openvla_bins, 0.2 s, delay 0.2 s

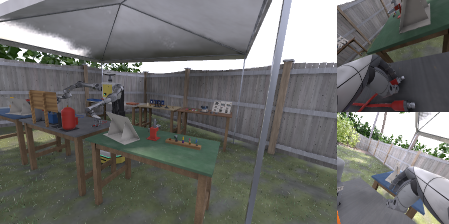R -1814 -147 2261, -48 88 -2, -88 -48 2, 28, tips 15 29 134, 25 73 135, 7 73 135, -11 44 71. L -952 182 1888, -6 99 11, -100 -5 -8, 15, tips 16 -34 134, 26 -66 136, 7 -66 135, -11 -44 71. Base. Camera 586, 4 -98 -19

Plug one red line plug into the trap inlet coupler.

128 128 128 128 128 128 69 128 128 128 128 128 128 128 128 128 128 128 128 128 116 126 128 128 128 0 128 127 126 127 129 127 128 129 127 128 128 126 128 128 128
